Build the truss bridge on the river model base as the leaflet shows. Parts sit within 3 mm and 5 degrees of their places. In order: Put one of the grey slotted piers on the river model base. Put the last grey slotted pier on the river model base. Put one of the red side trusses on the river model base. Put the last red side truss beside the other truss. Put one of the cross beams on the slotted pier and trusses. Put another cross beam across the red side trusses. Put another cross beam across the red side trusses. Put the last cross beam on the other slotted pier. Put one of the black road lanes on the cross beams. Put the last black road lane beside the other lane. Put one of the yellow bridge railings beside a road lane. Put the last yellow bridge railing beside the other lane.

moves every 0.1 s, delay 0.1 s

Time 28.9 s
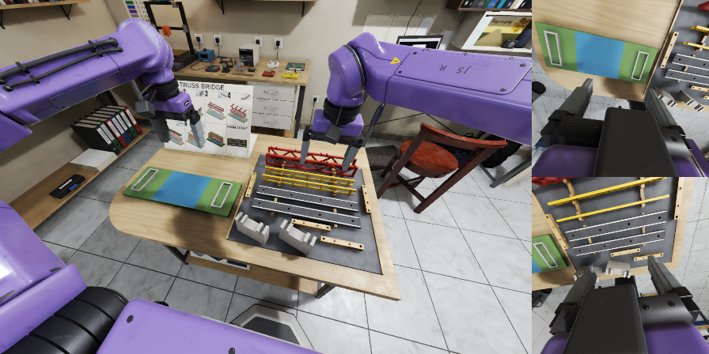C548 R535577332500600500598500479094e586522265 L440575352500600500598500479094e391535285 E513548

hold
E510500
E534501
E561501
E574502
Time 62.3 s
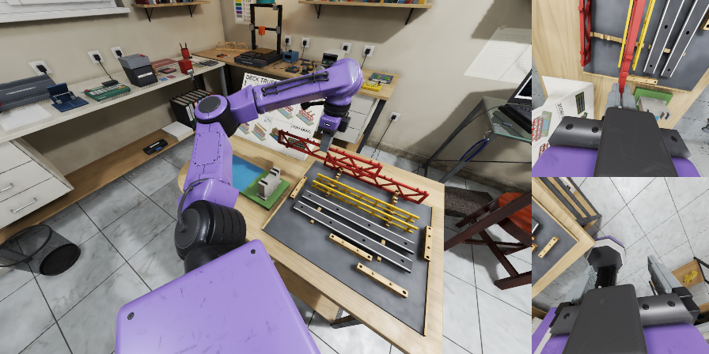C547 R605578213500600500547500412094e575531135 L542591370501600500444501417007e461558355 E562547

L436498517
L436499516
L436499516
L438500515
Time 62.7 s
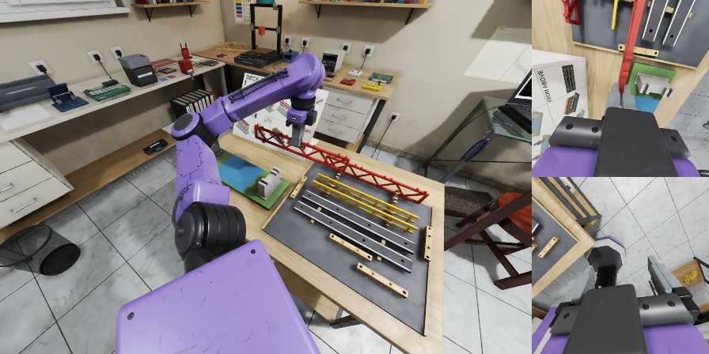C547 R606577213500600500547500412094e575531135 L522591375502600500444501417007e449567353 E562547

L447501513
L457502511
L463503509
L461503509
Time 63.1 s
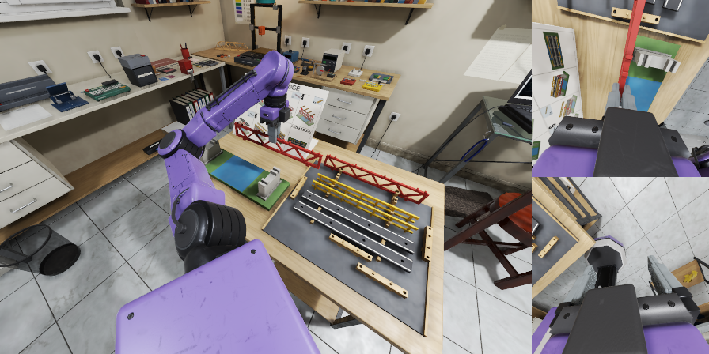C547 R606577213500600500547500412094e575531135 L502591380501600500444500417007e436577347 E562547

L451503511
L444505513
L444510512e468502473
L454515510e474502476
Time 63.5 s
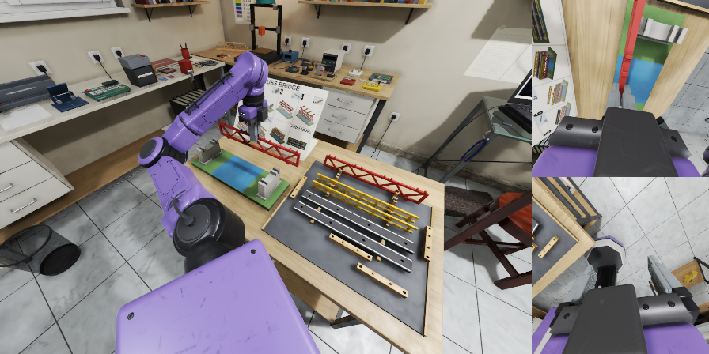C547 R606577213500600500547500412094e575531135 L486593384501600500444500417007e427578341 E562547

L468516507e482502482
L482513504e490503489
L491509502e494503493
L496505501e497499497
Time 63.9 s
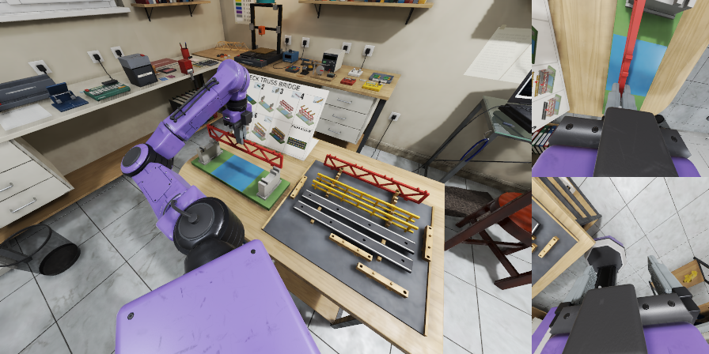C547 R605577213500600500547500412094e575531135 L474598386500600500444500417007e420578333 E562547

Le498499498
hold
hold
hold
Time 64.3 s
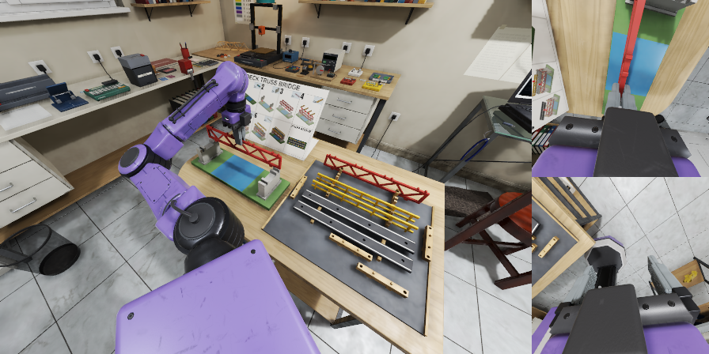C547 R605577213500600500547500412094e575531135 L474599386500600500444500417007e419578333 E562547

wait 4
L500501499500501501500
L500502499
L500504499e498498498
L500505499501501500500e498500497
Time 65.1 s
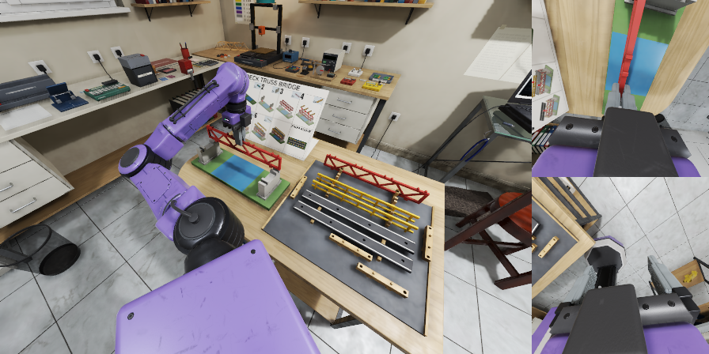C547 R605577213500600500547500412094e575531135 L474599386500600500443500418007e419578333 E562547

L500505499e497498497
L500505500e498498498
L500506500e498497498
L500505500
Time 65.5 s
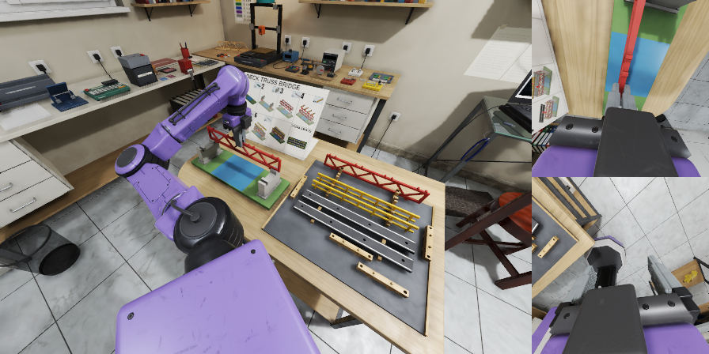C547 R605577213500600500547500412094e574530135 L474601386499600501443500418007e418577331 E562547

L500506500
L499506500
L500506500
L500505500
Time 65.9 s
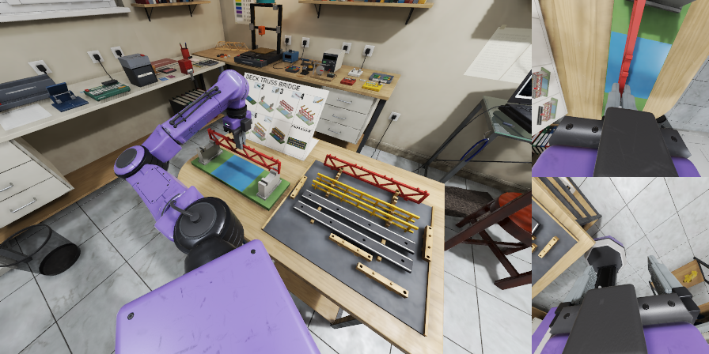C547 R606577213500600500547500412094e575531135 L474603386500600501443500418007e418578331 E562547

hold
hold
L500502500
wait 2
L500501500500500500515
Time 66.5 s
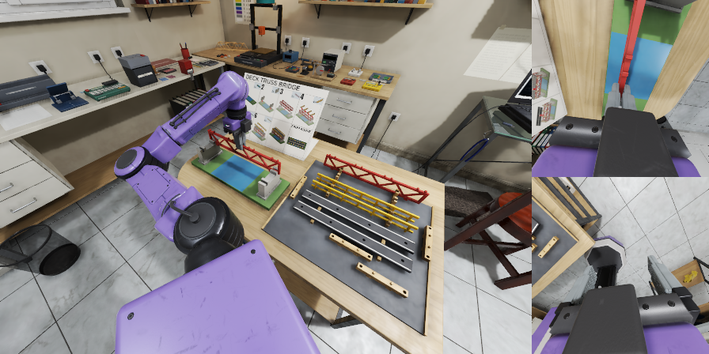C547 R605577213500600500547500412094e575531135 L474604386500600501443501418007e418579331 E562547

L500500500
hold
hold
hold
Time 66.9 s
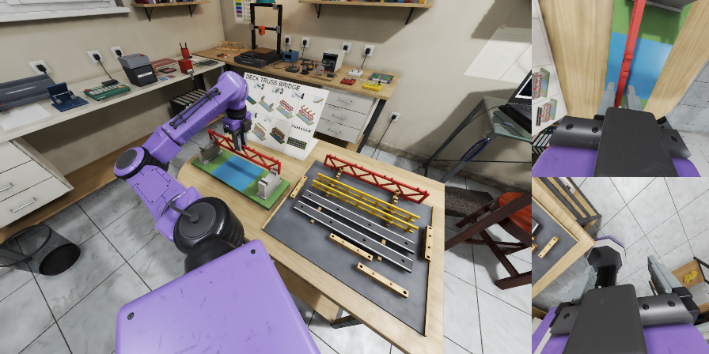C547 R605577213500600500547500412094e575531135 L474604386500600501443501418022e417579331 E562547

hold
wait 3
L500491500
L503481499
L515474498
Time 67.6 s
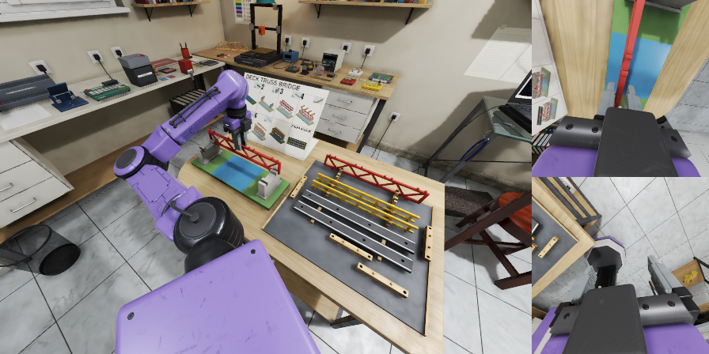C547 R605577213500600500547500412094e575531135 L474602386500600501443501418022e418578331 E562547

L531473497
L548480495
L558489494
L563493493
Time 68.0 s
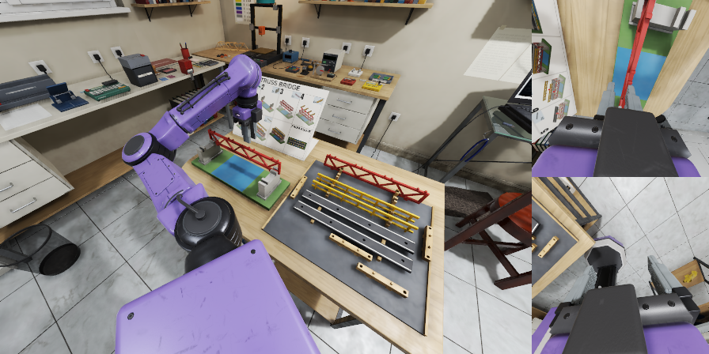C547 R605577213500600500547500412094e575531135 L489593384500600501443500418022e426571339 E562547

L564493493
L564493492
L565495491500500500500
L565497491
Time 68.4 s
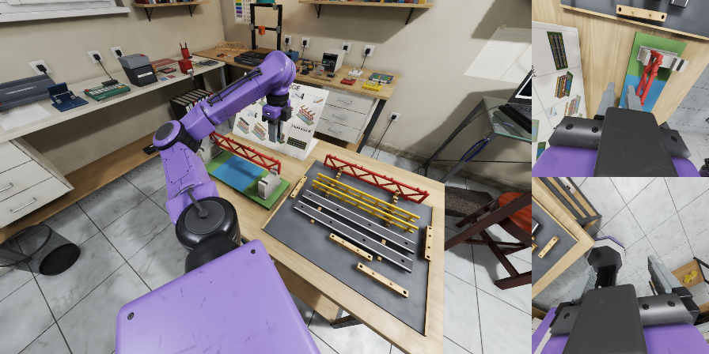C547 R605577213500600500547500412094e575531135 L512591382500600500443500418022e442570350 E562547

L565500490
L564498490
L564496489500500499500
L563499489e551490506
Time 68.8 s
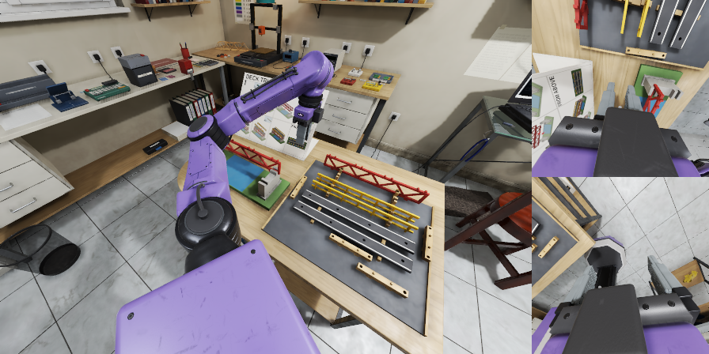C547 R605577213500600500547500412094e575531135 L535591378499600500443499418022e462570357 E562547

L563507488
L561515488
L560521488
L559524488
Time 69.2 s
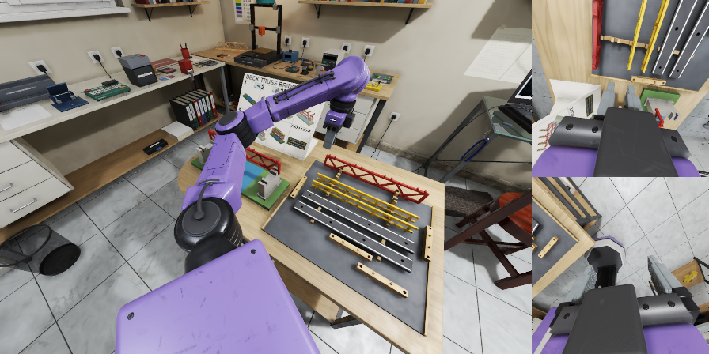C547 R605577213500600500547500412094e575531135 L555594375499600499443499418022e477567357 E562547

L560523487e553510490
L560522486501499499500e556510486
L560520486e555510480
L558518487
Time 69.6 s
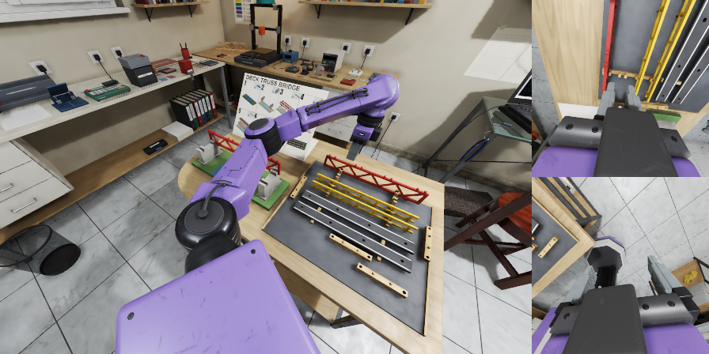C547 R605578213500600500547500412094e575531135 L577603370499600499443499418022e496571354 E562547

L553515488
L540511491
L526509495
L514506499
